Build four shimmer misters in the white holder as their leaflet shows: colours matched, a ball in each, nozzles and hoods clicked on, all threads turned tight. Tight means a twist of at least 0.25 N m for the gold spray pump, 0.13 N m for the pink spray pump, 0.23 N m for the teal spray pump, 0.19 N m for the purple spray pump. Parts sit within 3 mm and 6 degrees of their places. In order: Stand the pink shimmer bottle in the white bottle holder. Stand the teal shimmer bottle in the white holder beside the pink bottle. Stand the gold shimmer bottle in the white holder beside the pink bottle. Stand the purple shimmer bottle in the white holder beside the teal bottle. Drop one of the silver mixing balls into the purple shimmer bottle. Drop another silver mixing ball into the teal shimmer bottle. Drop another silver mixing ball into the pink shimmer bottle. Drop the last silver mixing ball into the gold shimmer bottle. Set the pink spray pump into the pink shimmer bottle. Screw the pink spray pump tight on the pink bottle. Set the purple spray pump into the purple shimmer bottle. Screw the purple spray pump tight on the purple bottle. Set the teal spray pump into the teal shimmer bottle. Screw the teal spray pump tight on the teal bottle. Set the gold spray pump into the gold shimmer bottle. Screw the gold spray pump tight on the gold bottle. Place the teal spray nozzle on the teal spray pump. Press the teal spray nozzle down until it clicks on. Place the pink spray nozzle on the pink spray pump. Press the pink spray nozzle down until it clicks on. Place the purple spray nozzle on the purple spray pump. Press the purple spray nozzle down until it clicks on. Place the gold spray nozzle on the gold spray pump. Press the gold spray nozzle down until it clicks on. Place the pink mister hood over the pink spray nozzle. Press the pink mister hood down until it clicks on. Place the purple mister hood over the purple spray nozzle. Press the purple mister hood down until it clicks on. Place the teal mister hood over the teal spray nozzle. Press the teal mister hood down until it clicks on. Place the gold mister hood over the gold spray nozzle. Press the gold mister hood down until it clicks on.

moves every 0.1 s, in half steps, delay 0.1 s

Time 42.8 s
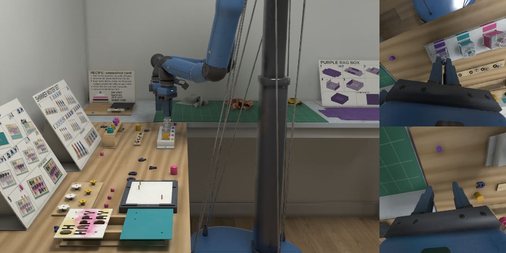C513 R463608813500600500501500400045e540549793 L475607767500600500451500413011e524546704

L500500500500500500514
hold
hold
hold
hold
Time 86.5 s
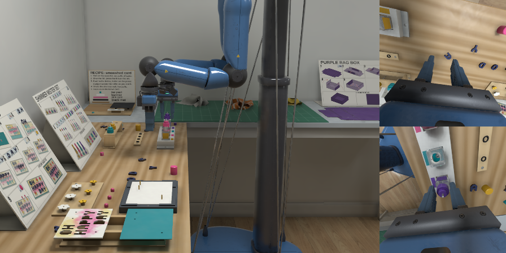C513 R475609767500600500402500478034e549548798 L463599675500600500500500400040e542549686

R500500500500384500500
R500500500500384500500
R500500500500382498500
R500498500500382498500
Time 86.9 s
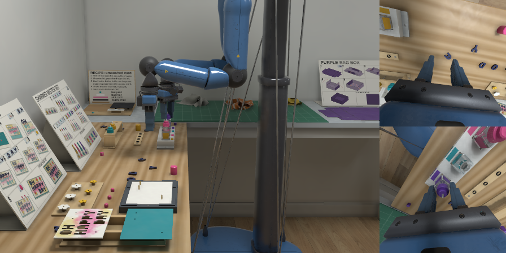C513 R475609767499600500446500416034e549548798 L463599675500600500500500400040e542549686

R500498500500384500500
R500500500500384500500
R502500500500384500500
R500500500500384500500
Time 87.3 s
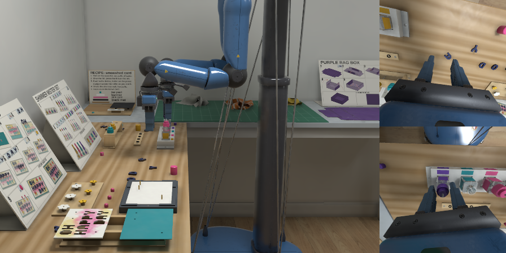C513 R475609767500600500533500406034e549548798 L463600675500600500500500400040e542549686

R500500500500382500500
R500500500500382500500
R500500502500384500500
R500500502500384500500
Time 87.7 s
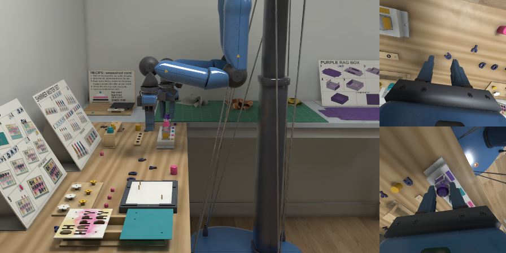C513 R475609767500600500597500478034e549548798 L463599675500600500500500400040e542549686

R500498500500384500500
R500498500500382500500
R500500500500382500500
R500500500500384500500
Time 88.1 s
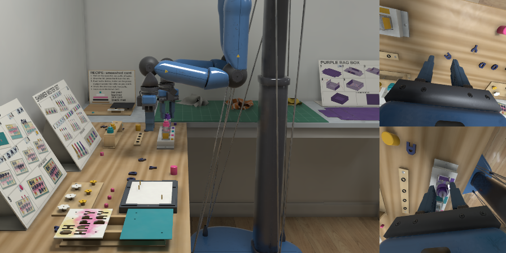C513 R475609767500600500578500562034e549548798 L463599675500600500500500400040e542549686

R500500500500384500500
R500500500498382500500
R500500500498392500500
R502500500500434500500
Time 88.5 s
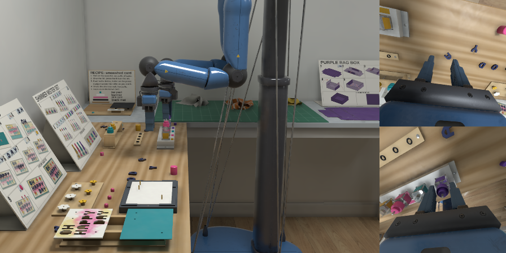C513 R475609767500600500501500600034e549548798 L463600675500600500500500400040e542549686

R502498500500476500500
hold
R500500500
R500500500500502500486
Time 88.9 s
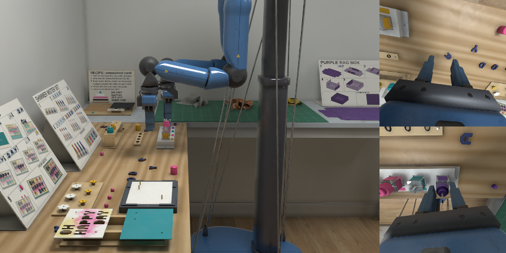C513 R475609767500600500482500598034e549548798 L463599675500600500500500400040e542549686

hold
hold
hold
hold
hold
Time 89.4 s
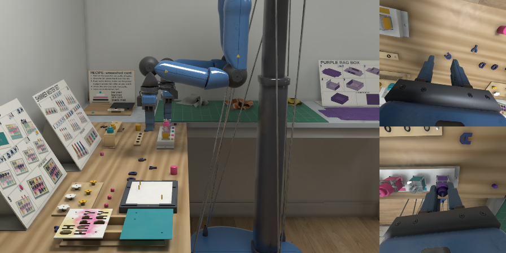C513 R475609767500600500482500598026e549548798 L463599675500600500500500400040e542549686

R500500500500508500500
R500500500500548500493
R500500500500594500504
R500500500500614500500
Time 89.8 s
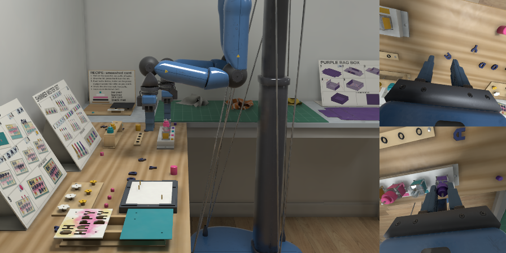C513 R475609767500600500519500598026e549548798 L463599675500600500500500400040e542549686

R500500500502616500500
R500500500502616500500
R500500502500616500500
R500500502500618500500
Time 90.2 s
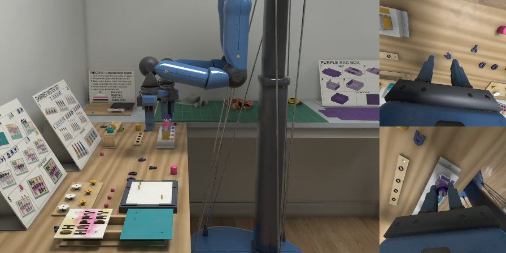C513 R475609767500600499588500547026e549548798 L463600675500600500500500400040e542549686

R500500502502618500500
R500500502502616500500
R500500502500616500500
R500500502500618500500
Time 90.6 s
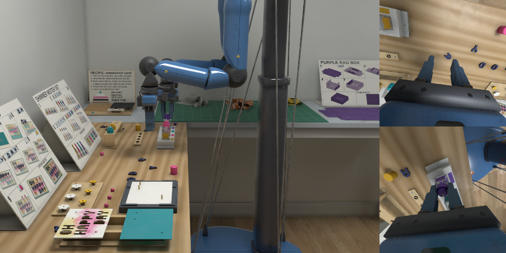C513 R475610767500600499592500460026e549548798 L463600675500600500500500400040e542549686

R500500500502616500500
R500500500502616500500
R500500502500618500500
R500500502500618500500
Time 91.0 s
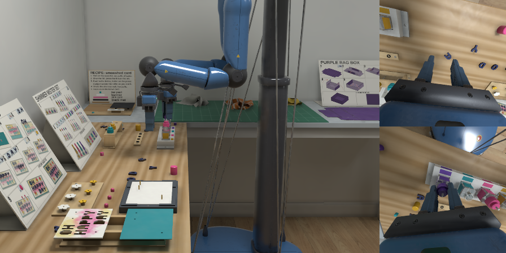C513 R475610767500600500537500407026e549548798 L463600675500600500500500400040e542549686

R502500500500616498500
R502500500500616498500
R502500500500618500500
R502500500500618500500
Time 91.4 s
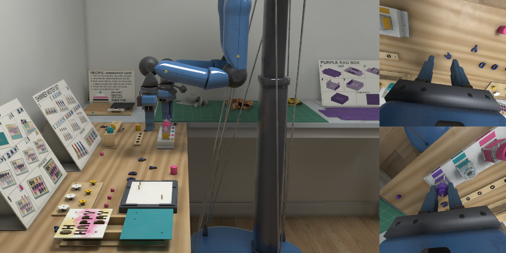C513 R475610767500600500441500419026e549548798 L463600675500600500500500400040e542549686

R502500500500616500500
R500500500500618500500
R500500500500618500500
R500500500498616500500
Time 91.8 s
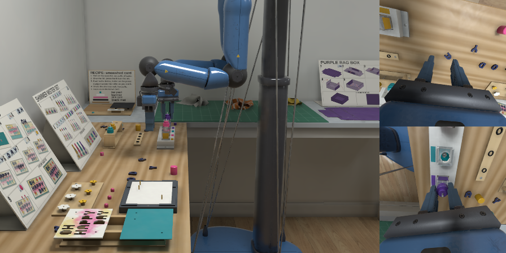C513 R475610767500600501400500496026e549548798 L463599675500600500500500400040e542549686

R502500500498616500500
R500500500500618500500
R500500500500608500500
R500500500500568500500
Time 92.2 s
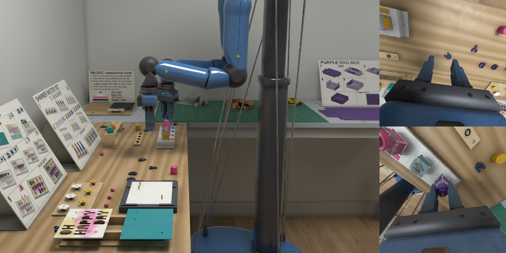C513 R475610767500600500432500574026e549548798 L463599675500600500500500400040e542549686

R500500500500524500500
hold
hold
R500500500500500500510
R500500500500500500508
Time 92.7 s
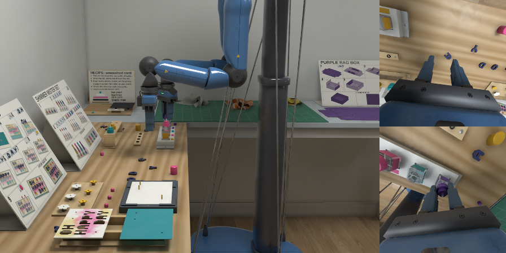C513 R475610767500600500441500580026e549548798 L463599675500600500500500400040e542549686

hold
hold
R500498500500472500500
R500498500500426500500
